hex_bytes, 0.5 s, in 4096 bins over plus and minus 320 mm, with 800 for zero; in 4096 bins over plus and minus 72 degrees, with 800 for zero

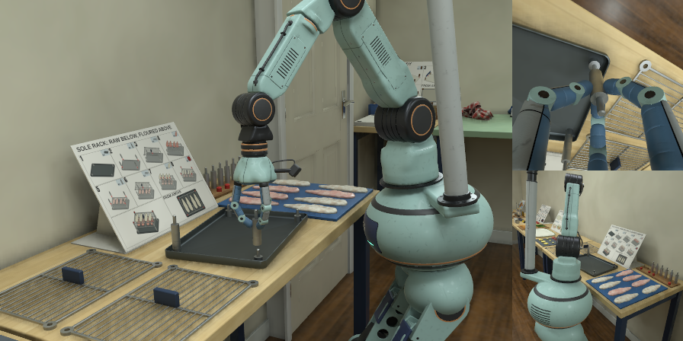R -16 390 1169, -2 100 -10, -52 -9 -85, 14, tips 0 -15 146, 15 8 146, -12 7 145. Base. Camera 495, -1 23 97, 100 4 0

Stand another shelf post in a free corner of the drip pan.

7FD7F588A808806801FFF800800800800800800800800800800800800
